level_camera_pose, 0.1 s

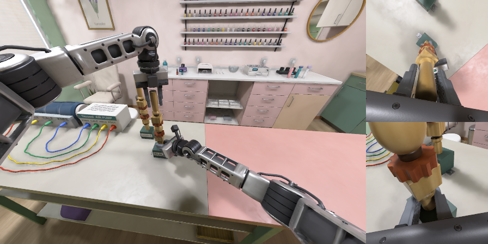R -113 448 438, -71 42 56, 62 0 79, 24. L -112 219 437, 0 100 0, 94 0 35, 36. Base. Head 6 36. Camera 524, 0 58 81, 100 0 0
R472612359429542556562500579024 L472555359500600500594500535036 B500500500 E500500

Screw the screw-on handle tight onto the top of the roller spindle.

R472612359429542556562499579000 L472555359500600500566500575036
